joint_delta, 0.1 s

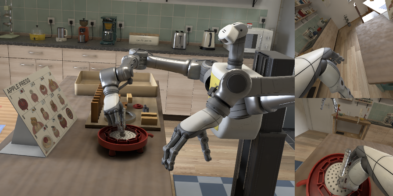R joints 87 40 -73 106 112 -50 8, 525 95 90, -38 9 -92, 23 97 0, 23, tips 14 23 134, 17 77 135, 7 47 80, -11 44 71. L joints 75 146 -74 138 94 -51 38, 342 575 212, 0 0 -100, -94 -34 0, 104, tips 9 10 133, 25 -112 135, 6 -113 135, -11 -113 131. Torso joints 575. Camera 507 1340 625, -6 -95 -31, -100 4 6

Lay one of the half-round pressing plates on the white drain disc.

R500500506499502495501498t500501500i500499500m500500500r500499500 L499500498501498502501500 T501
